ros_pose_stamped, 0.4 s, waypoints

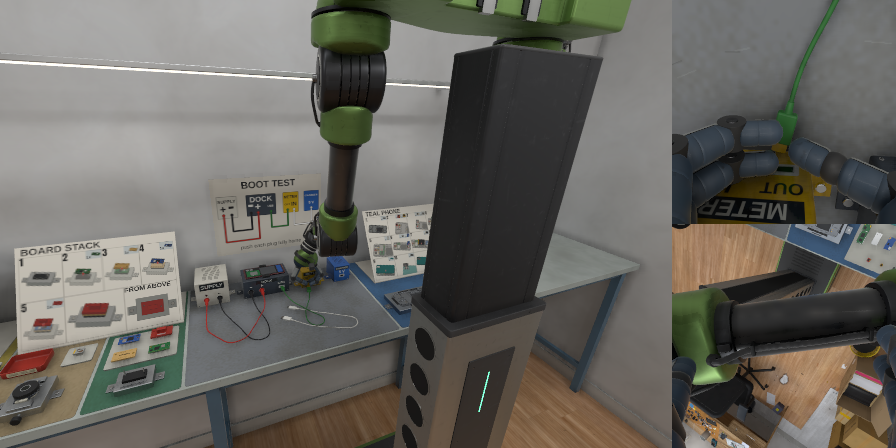R 170 -383 1563, -20 37 -91, 40 -82 -42, 126, tips 0 -75 146, 12 74 147, -12 74 147. L 494 178 877, -4 -7 -100, 9 99 -8, 5, tips 0 12 129, 12 -10 130, -12 -10 130. Base. Camera -509 480 1525, 87 -36 -35, -37 -93 2
right_pose: {position: {x: 0.1697, y: -0.3829, z: 1.5629}, orientation: {x: -0.951, y: -0.220, z: 0.057, w: 0.208}}
right_gripper: {position: 0.1261}
right_thumb: {thumb_x: 0.0000, thumb_y: -0.0749, thumb_z: 0.1456}
right_index: {index_x: 0.0115, index_y: 0.0737, index_z: 0.1467}
right_middle: {middle_x: -0.0115, middle_y: 0.0737, middle_z: 0.1467}
left_pose: {position: {x: 0.4940, y: 0.1779, z: 0.8774}, orientation: {x: -0.044, y: -0.998, z: 0.038, w: 0.018}}
left_gripper: {position: 0.0047}
left_thumb: {thumb_x: 0.0000, thumb_y: 0.0118, thumb_z: 0.1285}
left_index: {index_x: 0.0115, index_y: -0.0096, index_z: 0.1300}
left_middle: {middle_x: -0.0115, middle_y: -0.0104, middle_z: 0.1301}
base: {forward: 0.0000, left: 0.0000, turn_left: 0.000}

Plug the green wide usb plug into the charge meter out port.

right_pose: {position: {x: 0.1694, y: -0.3829, z: 1.5630}, orientation: {x: -0.952, y: -0.220, z: 0.056, w: 0.207}}
right_index: {index_x: 0.0115, index_y: 0.0736, index_z: 0.1468}
right_middle: {middle_x: -0.0115, middle_y: 0.0736, middle_z: 0.1468}
left_pose: {position: {x: 0.4857, y: 0.1785, z: 0.8738}, orientation: {x: -0.043, y: -0.998, z: 0.038, w: 0.018}}
left_gripper: {position: 0.0254}
left_thumb: {thumb_x: 0.0000, thumb_y: 0.0217, thumb_z: 0.1300}
left_index: {index_x: 0.0115, index_y: -0.0207, index_z: 0.1307}
left_middle: {middle_x: -0.0115, middle_y: -0.0209, middle_z: 0.1307}
base: {forward: -0.0001, left: 0.0000, turn_left: 0.000}
